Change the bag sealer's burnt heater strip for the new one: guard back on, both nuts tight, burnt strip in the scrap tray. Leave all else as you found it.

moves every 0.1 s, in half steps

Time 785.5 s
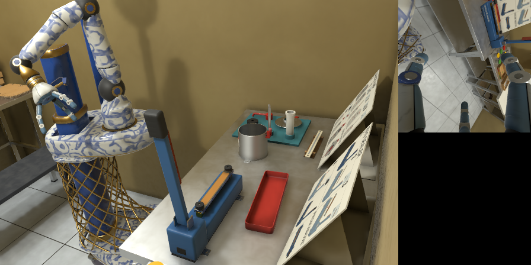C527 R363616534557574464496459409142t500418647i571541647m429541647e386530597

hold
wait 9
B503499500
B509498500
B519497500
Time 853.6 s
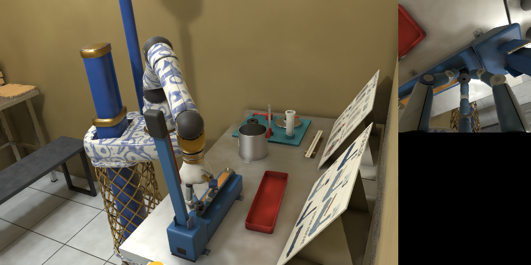C527 R483657449500600500401500485022t500480646i515509646m484509646e460561520

R501498502500386500500t500511495i487491493m514491492
R501498502500386500500i486491492m515491492
R501498502500386500500t500511495e471504490
R501498502500386500500
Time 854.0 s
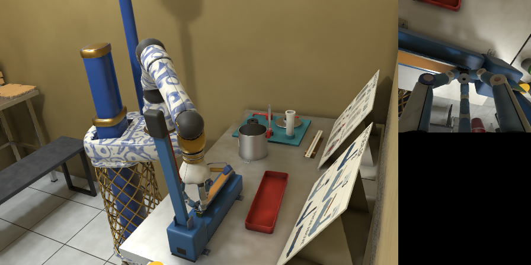C527 R483657449500600500436500423021t500480646i515510646m484509646e454561518

R500498503500386500500
R500498503501386502500
R500498503501386502500e470510489
R500498503501386502500i487489492
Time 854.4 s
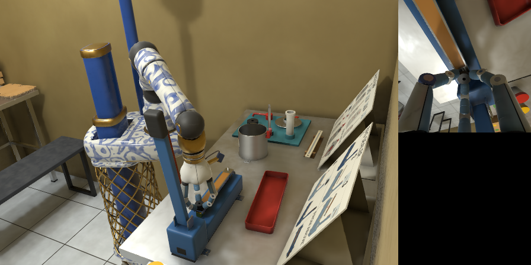C527 R484657449500600500524500403021t500480646i515510646m484510646e449563516

R498498501500386500500
R498498501500386500500
R498498501500386500500
R498498501501386502500e473516489
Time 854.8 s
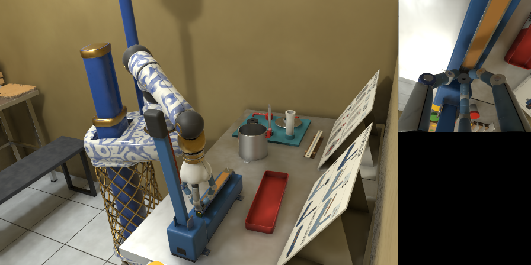C527 R484657449500600500588500452021t500480646i515509646m484510646e444565514

R498498501501386502500i487491492m514489491
R497498500500386500500
R498498501500386500500
R498498501498384501500e477518491
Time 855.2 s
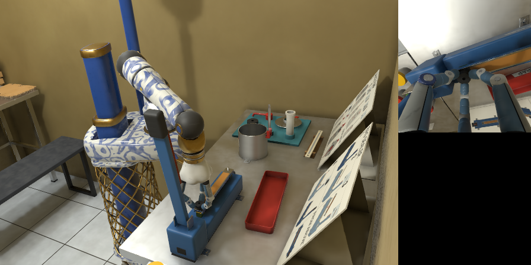C527 R484657449500600501597499523021t500480646i515509646m484509646e439568512

R499498498498386501500
R499498498500386500500
R499498498500386500500
R499498498500390500500t500509496i490493495m511492494
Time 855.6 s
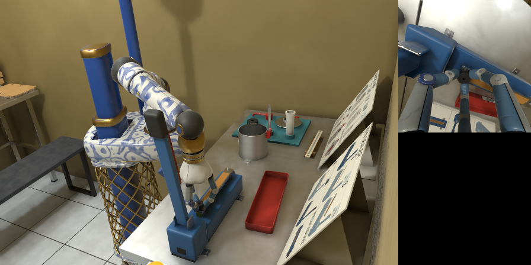C527 R484657449500600501540499592021t500480646i515509646m484509646e435572510

R502498499498406501500t500503499i497497499m504497499e484516493
R502498499500434500500t500499500i501500500m499500500
R500498500500504500500t500498500i501500500m499501500
R502500499500574500500i501500499m499501499
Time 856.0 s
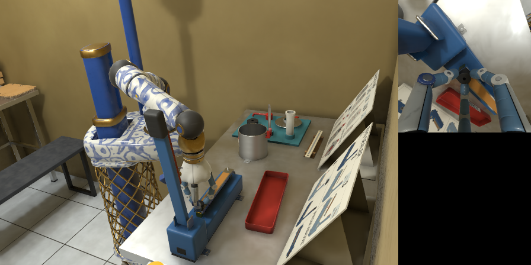C527 R484657449500600500518500598026t500478646i517510647m482510647e433574509

R500500500500608500500t500497500i502500499m499501499
R499498498500614500500t500499500m498501500e515484509
R500498500500614500500i501501500
R500500500500614500500m499500500
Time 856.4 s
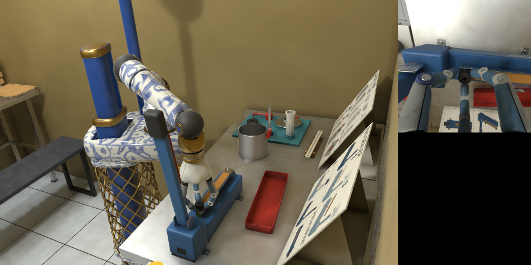C527 R484657449500600501584500554028t500477646i519511646m481511646e436571511

R500500500500616500500t500499500i502502500m498501500
R500498500500616500500
R500498500499614498500i502501501e518486509
R500500500500614500500t500499501
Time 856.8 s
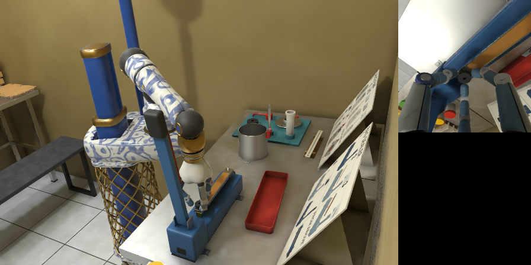C527 R484657449500600500596500473032t500476646i521512646m479512646e441567513

R500500500500612500500i501500501
R500498500500614500500m499500500
R498500501500614500500
R500500500499614498500e519490508
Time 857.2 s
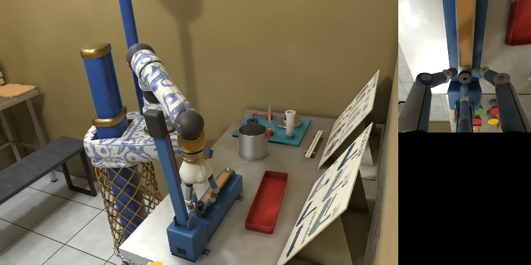C527 R483657449500600500546500411033t500475647i521512647m478512646e447564515

R500500500499614498500
R498500501502614499500
R500498500502614499500
R500498500500614500500
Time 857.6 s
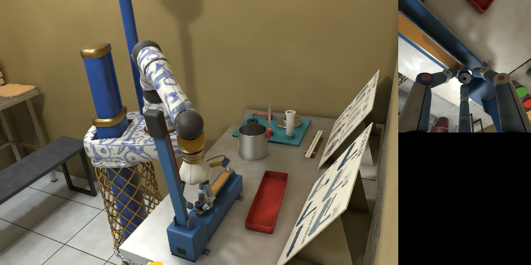C527 R483657449500600501465501406033t500475647i521512647m478512646e451562517

R500500500500614500500e522494508
R501500502500614500500
R500500500500614500500
R500500500500614500500
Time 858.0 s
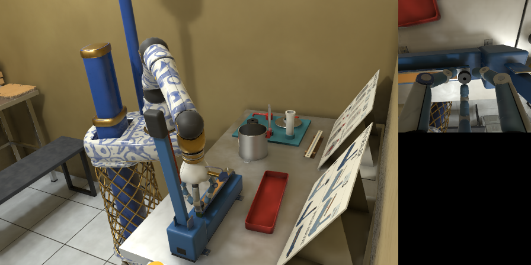C527 R483657449500600501407500462033t500475647i521512647m478512646e457561519

R500500500500614500500
R500498500500612500500t500503500i497498500m502499501e520496509
R500498500500594500500t500506500i495497500m504498501
R500500500500572500500m504498500
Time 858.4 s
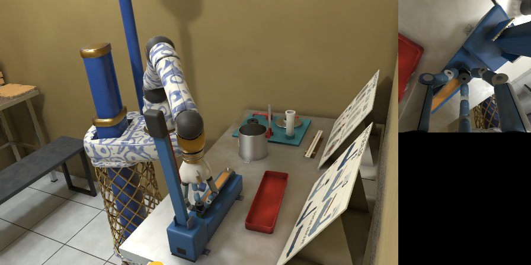C527 R483657449500600501406500535027t500479647i518510647m480511647e461561520

R500500500500540500500t500502500i498499500
R500500500498514501500t500504498i495497497m505497497
Rt500508496i489494494m510494495
Rt500509496i489494494m511494495
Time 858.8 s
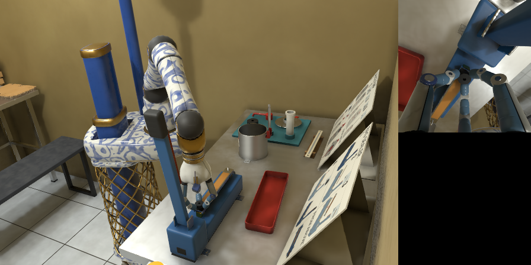C527 R483657449500600500411500545022t500481646i516509646m483510646e463561521

R498498501500492500500i489494495
R498498501500454500500t500508496m510494495
R500498500500412500500t500509496i489494495m510494495
R500498500500390500500i489493494m512494494
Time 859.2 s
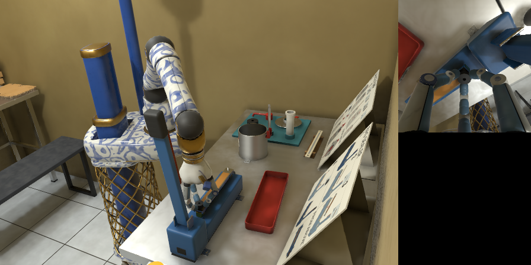C527 R483657449500600500400500505021t500481646i515509646m483508646e461561520

R500498500500386500500t500511495i488492493m514494493e470502491
R498498501500386500500i487491492m515493492
R498498501500386500500
R500498500498386501500t500512495m514494493
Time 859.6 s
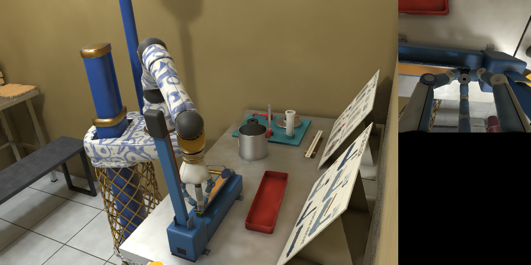C527 R483657449500600500422500437021t500481646i516509646m484508645e456561518

R500496500498386501500e470506491
R500496500500386500500
R498498501501386502500
R498498501501386502500
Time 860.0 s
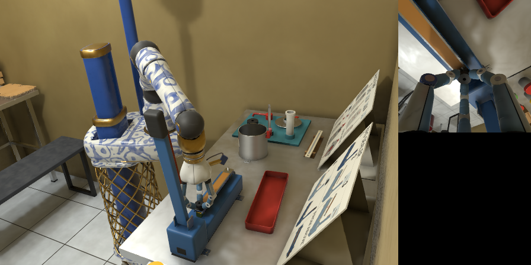C527 R484657449500600500493500400021t500481646i516509646m484509645e450563517

R500498500500384500500
R500496500500386500500e470510489
R500498500500386500500
R500498500500386500500
